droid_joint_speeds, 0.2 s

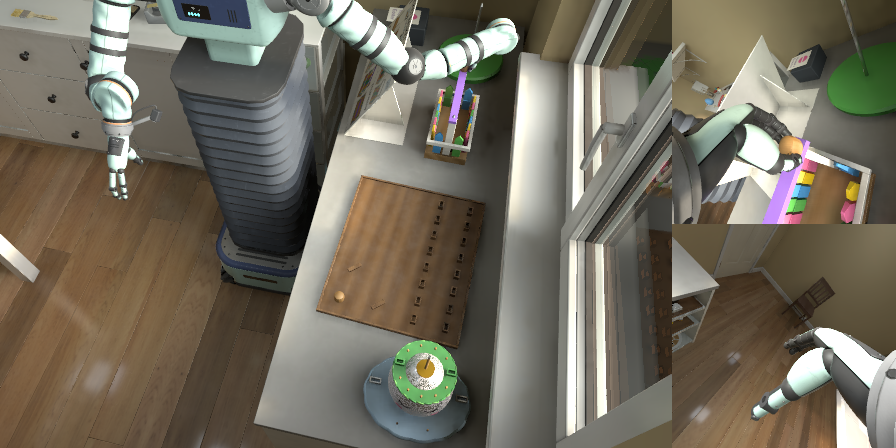R joints 33 14 -25 115 57 -133 86, 456 -100 365, 0 0 -100, 100 0 0, 81, tips 13 -10 103, 18 89 104, 3 90 105. L joints 5 46 141 62 -32 -122 142, -232 624 207, -1 0 -100, 57 82 0, 24, tips 13 -21 104, 17 -58 105, 3 -58 105. Torso joints 439. Base. Camera 1093 557 1405, -50 -14 -85, -22 98 -3

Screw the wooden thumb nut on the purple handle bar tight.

[0.00, 0.00, 0.00, 0.00, 0.00, 0.00, 0.00, 0.00, 0.000, 0.000, 0.000, 0.000, 0.000, 0.000, 0.000, 0.000, 0.000, 0.00, -0.30, -0.39, 0.33, 0.33, 0.00, -0.42, 0.90, 0.000, -0.005, -0.002, 0.001, 0.005, -0.003, 0.000, 0.006, -0.001, -0.001, 0.000, 0.000, 0.00]
